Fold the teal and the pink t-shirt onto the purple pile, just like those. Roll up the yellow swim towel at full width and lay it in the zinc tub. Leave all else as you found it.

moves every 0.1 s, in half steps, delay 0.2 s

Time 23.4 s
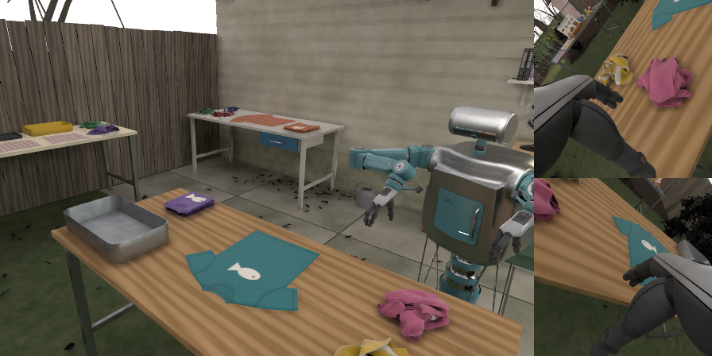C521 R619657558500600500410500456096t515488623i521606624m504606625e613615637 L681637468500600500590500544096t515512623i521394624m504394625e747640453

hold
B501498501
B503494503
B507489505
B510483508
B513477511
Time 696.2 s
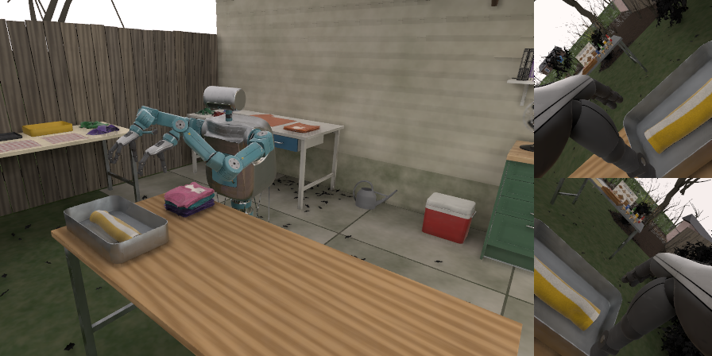C521 R340621633489598486440482422096t515488623i521601626m504606625e339586729 L385621596488598486566518573096t515512623i521395624m504394626e464624613

L499500502501500498500
R500500500
hold
hold
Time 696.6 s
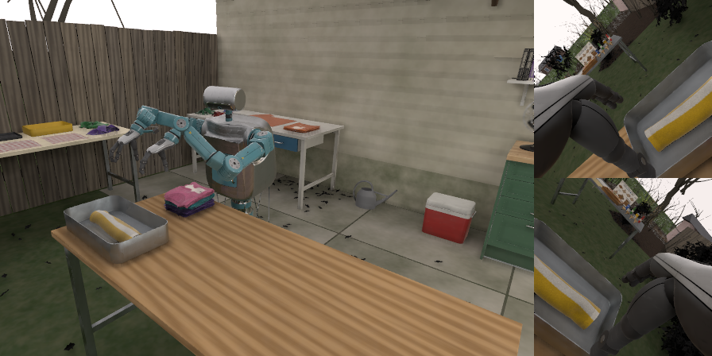C521 R340621633489598486440482422096t515488623i521601626m504606625e339586729 L385621596489598487566517573096t515512623i521395625m504394626e463623613

hold
hold
hold
hold
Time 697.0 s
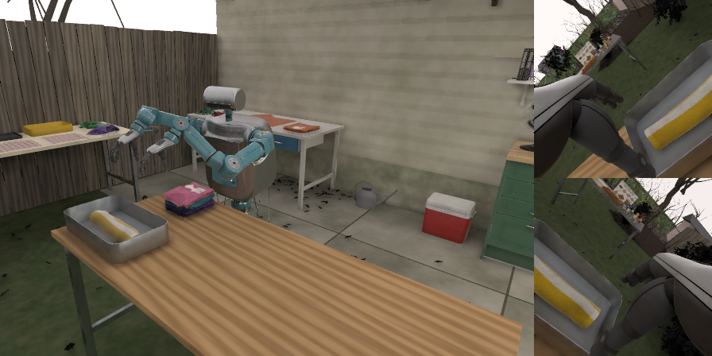C521 R340621633489598486440482422096t515488623i521601626m504606625e339586729 L385621596489598487566517573096t515512623i521395625m504394626e463623613

hold
hold
hold
hold
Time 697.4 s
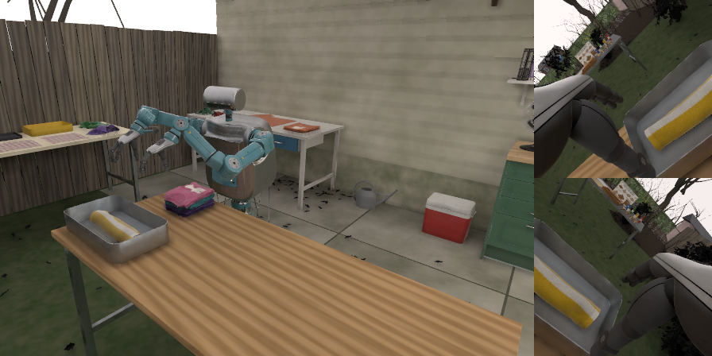C521 R340621633489598486440482422096t515488623i521601626m504606625e339586729 L385621596489598487566517573096t515512623i521395625m504394626e463623613

hold
hold
hold
hold
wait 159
done
